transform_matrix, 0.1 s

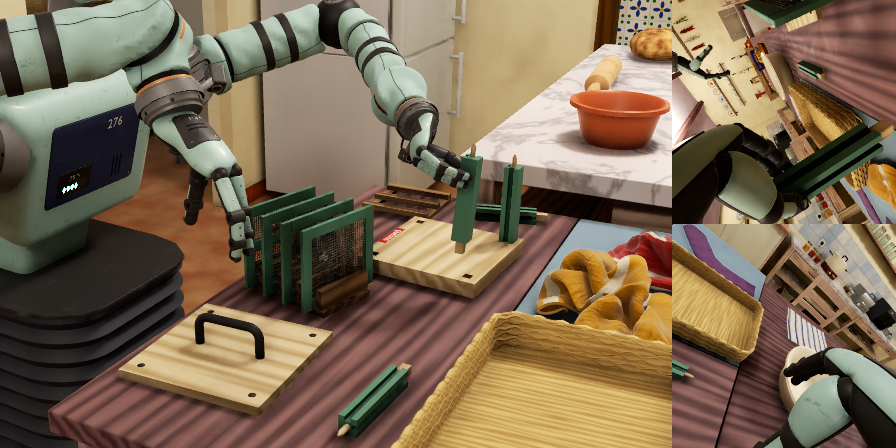R 570 -294 244, -1 0 -100, 91 -41 0, 81, tips 13 -10 103, 18 89 104, 3 90 105. L 664 158 178, 92 -8 -38, 6 100 -6, 17, tips 12 -24 104, 17 -53 105, 4 -54 105. Base. Camera 1040 -936 564, -43 82 -37, 88 47 0
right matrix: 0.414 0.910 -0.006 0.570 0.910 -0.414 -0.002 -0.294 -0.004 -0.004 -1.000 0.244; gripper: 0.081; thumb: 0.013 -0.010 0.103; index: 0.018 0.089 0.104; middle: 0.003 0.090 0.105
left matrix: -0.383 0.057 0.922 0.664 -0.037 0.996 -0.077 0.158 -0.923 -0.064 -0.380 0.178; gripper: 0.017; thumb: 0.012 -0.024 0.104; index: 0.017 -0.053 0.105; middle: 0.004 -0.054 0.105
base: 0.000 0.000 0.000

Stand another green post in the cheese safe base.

right matrix: 0.414 0.910 -0.006 0.570 0.910 -0.414 -0.002 -0.294 -0.004 -0.005 -1.000 0.244
left matrix: -0.324 0.103 0.941 0.666 0.019 0.995 -0.102 0.168 -0.946 -0.015 -0.324 0.162; gripper: 0.002; thumb: 0.013 -0.040 0.100; index: 0.017 -0.043 0.102; middle: 0.004 -0.047 0.103
